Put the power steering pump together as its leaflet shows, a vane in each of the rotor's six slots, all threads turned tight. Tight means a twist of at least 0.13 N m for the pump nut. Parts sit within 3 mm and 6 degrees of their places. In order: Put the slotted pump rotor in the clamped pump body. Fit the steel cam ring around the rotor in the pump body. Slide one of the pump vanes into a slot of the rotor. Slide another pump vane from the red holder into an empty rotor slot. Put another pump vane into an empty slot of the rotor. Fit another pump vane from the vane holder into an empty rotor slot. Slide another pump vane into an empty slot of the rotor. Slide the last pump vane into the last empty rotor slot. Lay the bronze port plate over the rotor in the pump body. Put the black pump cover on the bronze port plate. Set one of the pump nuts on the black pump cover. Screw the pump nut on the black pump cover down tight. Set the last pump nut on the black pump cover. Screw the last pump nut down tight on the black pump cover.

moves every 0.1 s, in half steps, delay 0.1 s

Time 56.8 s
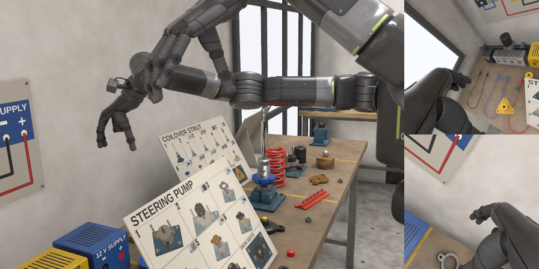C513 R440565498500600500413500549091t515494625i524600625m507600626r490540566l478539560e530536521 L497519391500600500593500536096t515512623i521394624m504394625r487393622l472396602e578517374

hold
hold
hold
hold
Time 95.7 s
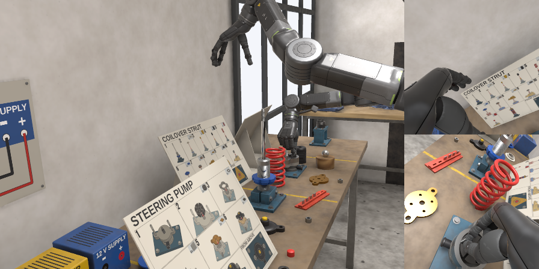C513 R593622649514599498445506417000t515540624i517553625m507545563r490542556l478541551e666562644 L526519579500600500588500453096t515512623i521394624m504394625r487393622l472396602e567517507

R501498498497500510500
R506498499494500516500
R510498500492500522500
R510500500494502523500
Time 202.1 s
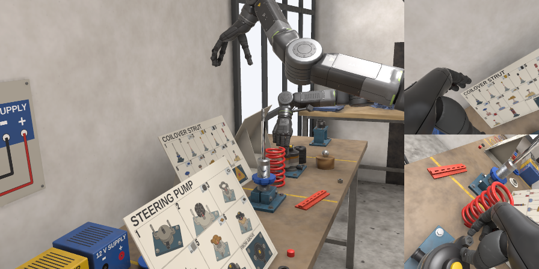C513 R583617641500600500469500405009t515529625i516564626m506543574r490540566l479539560e660561642 L526519579500600500588500453096t515512623i521394624m504394625r487393622l472396602e567517507

Rt500501500i500498500
R503496497500500500500t501505498i501494498m500500499r500500499
R503498497500504500500t501512496i502488496m500500497r500500497l501501498
R503498497500530500500t501517494i502484494
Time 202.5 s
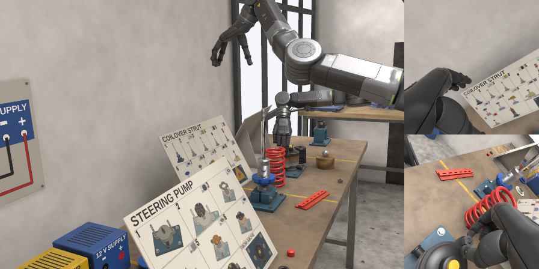C513 R583617641500600500477500403004t515533624i516561625m506543573r490540565l479539559e657561640 L526519579500600500588500453096t515512623i521394624m504394625r487393622l472396602e567517507

R501498498502564501500m500500497r500500497l501500497
R501496498502594501500m500500497r500500497l500500497
R501496498500606500500t502516495i503485495m500500497r500500497e599494527
R501496498500608500500m500500497r500500497l500500498
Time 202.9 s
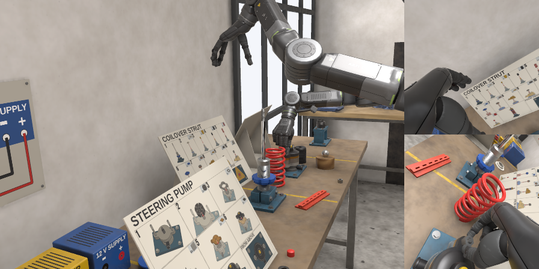C513 R583617641500600501438501421003t515534624i516560625m506543570r490540561l479539556e667562644 L526519579500600500588500453096t515512623i521394624m504394625r487393622l472396602e567517507

R500496497499598502500m500500497r500500497l500501498
R500496497500588503500
R500496497500584503500t503515495m500500497r500501498l500501498
R501496496502582501500
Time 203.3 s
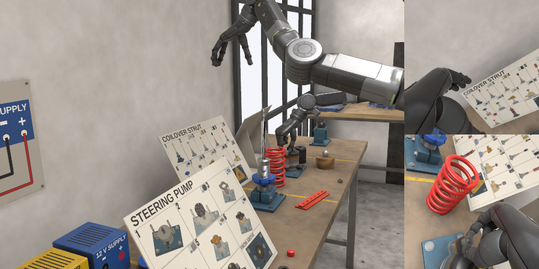C513 R583617641501600500403501474003t514534624i517560625m506544566r490540558l479540553e682559648 L526519579500600500588500453096t515512623i521394624m504394625r487393622l472396602e567517507

R501498496500582500500
R500498497500586500500m500501498r499501499l500501498
R500496497500594500500
R498496496500604500500
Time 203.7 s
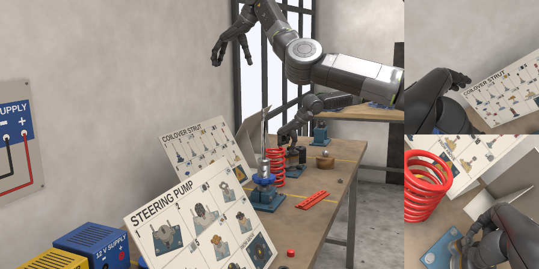C513 R584617641501600500404501528003t514534624i517560625m506544564r490541557l478541552e684559648 L526519579500600500588500453096t515512623i521394624m504394625r487393622l472396602e567517507

R498498496500614500500t504516495r500501499
R498496499500624500500
R498496499501632498500e394538462
R498496499501636498500
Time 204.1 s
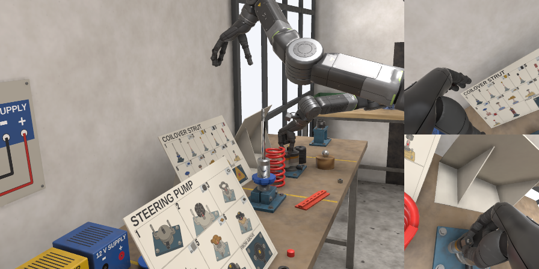C513 R583617641500600499450501587004t514533624i517560625m506545563r490542556l478541551e674565645 L526519579500600500588500453096t515512623i521394624m504394625r487393622l472396602e567517507

R498496496503630497500
R498498496501620498500t506517494i501487495r500501500e399512450
R500498497500594497500t504510497i500492497e418474471
R500496497500556497500t501501500i500498500r499500500
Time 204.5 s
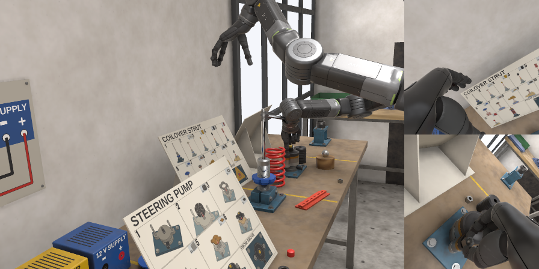C513 R583617641499600500530501595004t513534624i516560625m506545563r490542556l478541551e655571635 L526519579500600500588500453096t515512623i521394624m504394625r487393622l472396602e567517507

R501496498500524497500t500498500i501500500r500499500e476474498
Rt501498500i501501500
R501496498500488497500t501498500i501501499e502478510
R501496496500458500500t501497500i500502500
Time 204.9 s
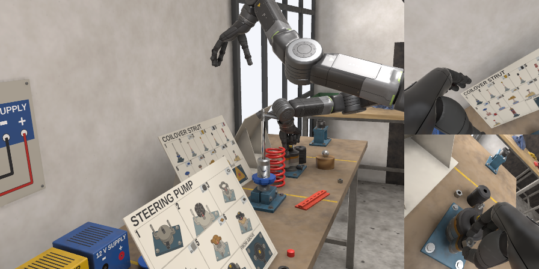C513 R583617641500600500545500589007t513531624i517562625m506545563r490542556l478541551e649566634 L526519579500600500588500453096t515512623i521394624m504394625r487393622l472396602e567517507

R503496497500424500500t500496500i500503500e550472536
R503498497500394500500t500497500
R503498500500374500500t500498500i500501500m500500501
R503498497500368500500t501499500i499501500m500499505r500498503l500499501
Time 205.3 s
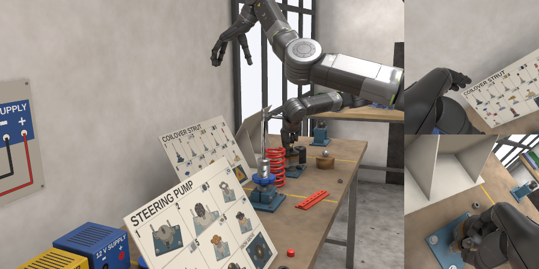C513 R583617641500600500493500600012t513527624i517564625m506545563r490542556l478541551e657561640 L526519579500600500588500453096t515512623i521394624m504394625r487393622l472396602e567517507

R503498497500368500500i499501500m500500506r500499506l500498505
R501498496500374500500m500500506r500499505l500499504
R503498497499382502500t501500500i499501500m500500502l501499506
R501496498499394502500m500500502r500500502
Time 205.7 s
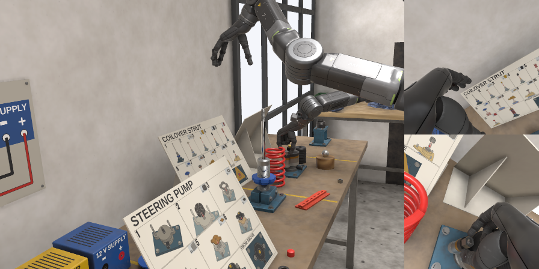C513 R583617641501600500420501560013t514527624i516566625m507544569r490540561l478540555e676557647 L526519579500600500588500453096t515512623i521394624m504394625r487393622l472396602e567517507

R500496500499410502500m500500502r500500502l501499504
R500496500499418502500r500500502l500500502e512480505
R500496500499422502500m500500502r500500502
R500496500499424502500m500500502r500500502
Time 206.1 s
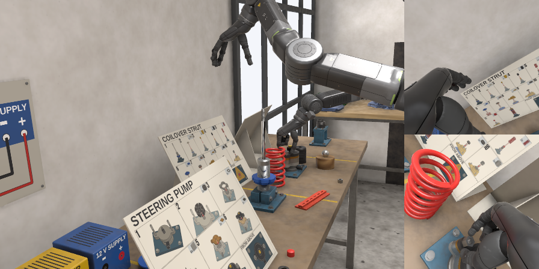C513 R583617641501600500400501503013t515527624i515566625m507544571r490540564l479539559e683553649 L526519579500600500588500453096t515512623i521394624m504394625r487393622l472396602e567517507

R498496499499424502500m500500502r500500502
R500496497499420502500m500500502
R500496497500410500500e450542485
R500496497500400500500e429554476
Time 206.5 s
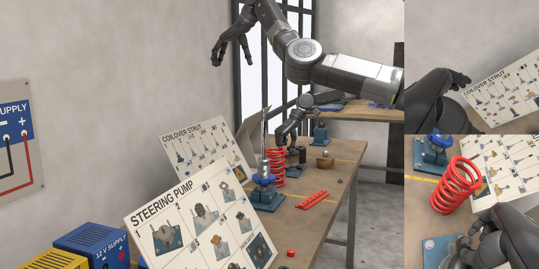C513 R583617641500600500411501454013t515527624i515566625m507544573r490540566l478539559e680554648 L526519579500600500588500453096t515512623i521394624m504394625r487393622l472396602e567517507

R501498496499398502500
R501498496499406502500
R501498496500432500500
R501498498501464498500
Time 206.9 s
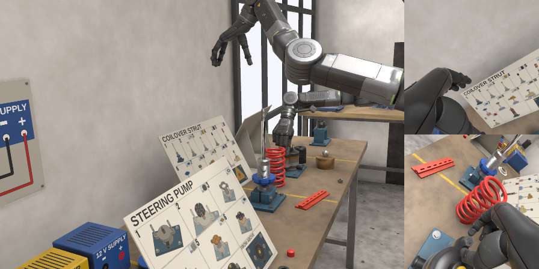C513 R583617641499600499456499410013t515527624i515566625m507544574r490540566l478539559e666561644 L526519579500600500588500453096t515512623i521394624m504394625r487393622l472396602e567517507

R503498500
hold
hold
R501498498502488501500t500503500i500497500
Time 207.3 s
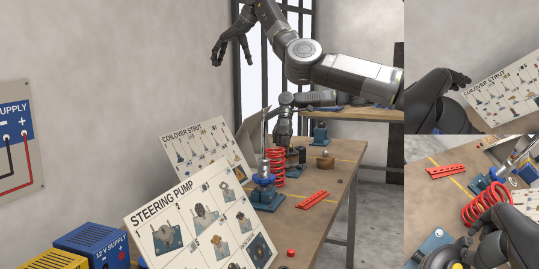C513 R583617641500600500465500406012t515527624i515566625m507544574r490540566l478539559e661561642 L526519579500600500588500453096t515512623i521394624m504394625r487393622l472396602e567517507

R501498498502478501500t500504500i500496500
Rt500504500i500496500
Rt500504500i500496500
R503498497500502500500t500503500i501495500
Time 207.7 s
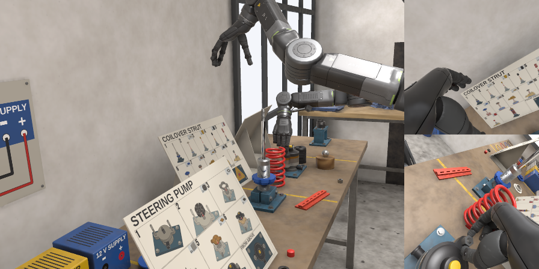C513 R583617641499600500475500403007t515531624i515563625m507544574r490540566l478539559e658561641 L526519579500600500588500453096t515512623i521394624m504394625r487393622l472396602e567517507

R503496497500510500500t500503500i500501500
R504498498500538500500t500505498i501494498r500500499
R501498498501570498500t502511496i502488496m500500497r500500497l500500497
R501498498500596500500t502515495i503483494l501500497e594496528
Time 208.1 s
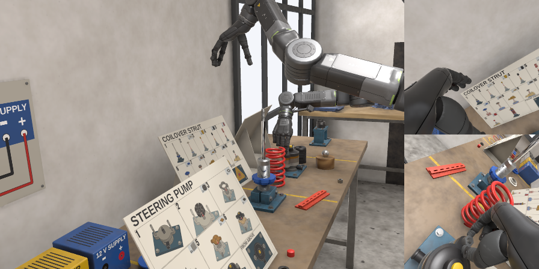C513 R583617641500600500460500408004t514533624i516562625m507544574r490540565l478539559e661561642 L525519579500600500588500453096t515512623i521394624m504394625r487393622l472396602e567517507

R501496498500608500500m500500497r500500497
R503496497499606502500i502484494m500500497r500500497l501501498
R503496497500596503500m500500497l501501498
R501496498500588503500t503514495m500500497r500500497l500500498
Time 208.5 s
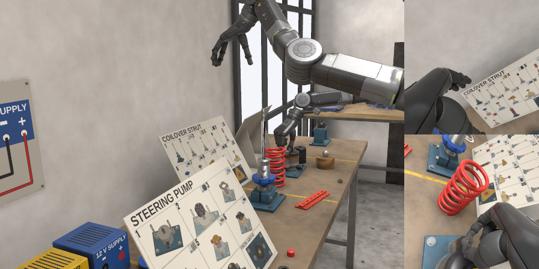C513 R583617641501600500411501454003t514534624i516561625m507544570r490540562l479540556e678560647 L526519579500600500588500453096t515512623i521394624m504394625r487393622l472396602e567517507

R501496498502586501500m500500497r500500497l500500498
R500496497500584500500
R501496496500582500500m500500497r500501497l500501498
R500496497500586500500
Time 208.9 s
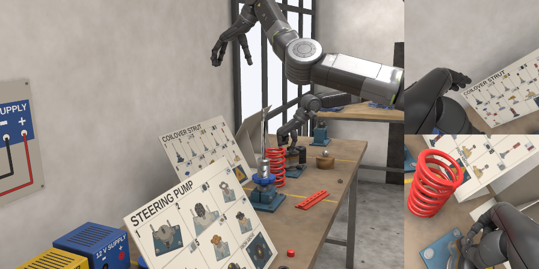C513 R584617641501600500400501508003t515534624i516561625m507544566r490540559l479540553e684558648 L526519579500600500588500453096t515512623i521394624m504394625r487393622l472396602e567517507

R500496497502598501500m500500497l500501498
R500496497502608501500m500501498r499501499
R500496497502618501500
R498496499500626500500
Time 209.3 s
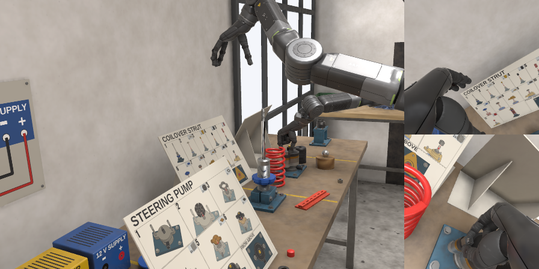C513 R584617641500600499426501567004t515534624i516560625m507545563r490541557l478541551e680562646 L526519579500600500588500453096t515512623i521394624m504394625r487393622l472396602e567517507

R498496499501634498500r500502499l500501500
R500496497501634498500e384532449
R500496497501624498500t503516495i502487495
R500496497500610497500t503515495i502489496e405488461
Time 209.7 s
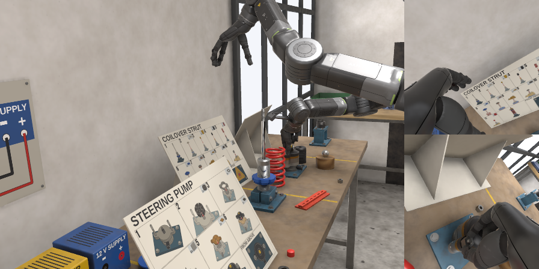C513 R584617641499600499503501600004t514533624i516559625m507545563r490543556l478542551e662570639 L526519579500600500588500453096t515512623i521394624m504394625r487393622l472396602e567517507

R500496497500576497500t502506499i501495499e434470479
R501494498501538498500t501499500i500499500
R501496498t501498500i500501500e486484499
R500496497498498499500t501498500i500501500e495484503
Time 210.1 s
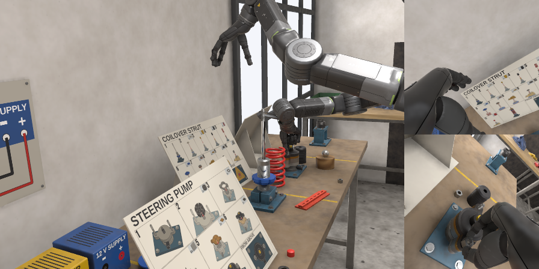C513 R584617641499600500545500589007t513531624i516560625m507545563r490543556l478542551e649567634 L525519579500600500588500453096t515512623i521394624m504394625r487393622l472396602e567517507

R500496497498472499500t501498500i500502500e512474517
R501496498500442500500i500502500
R503498497500408500500
R503498497500384500500i499502500m500500502r500498503l501498502
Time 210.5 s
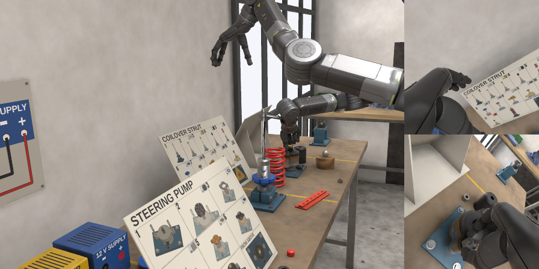C513 R583617641500600500522500597010t514529624i516562625m507545563r490543556l478542551e652564637 L525519579500600500588500453096t515512623i521394624m504394625r487393622l472396602e567517507

R503498497500370500500t500499500i499502500m500500504r500499503l500499503
R503498497500366500500t501499500i500502500m500499505r500498507l501498505
R503498497500370500500r500499505
R503498497500376500500i500501500m499500502r500499504l501499504e583466522
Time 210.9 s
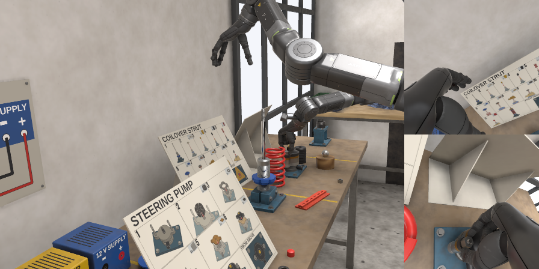C513 R584617641501600500433501575012t515528624i515565625m507544568r490541562l479540556e675558647 L526519579500600500588500453096t515512623i521394624m504394625r487393622l472396602e567517507

R500496497499390502500m499500502r500500502l500499503
R498494499499404502500r500500502l500500502
R498496499497414503500m500500502r500500502l500500502
R500496500499420502500m500500502r500500502
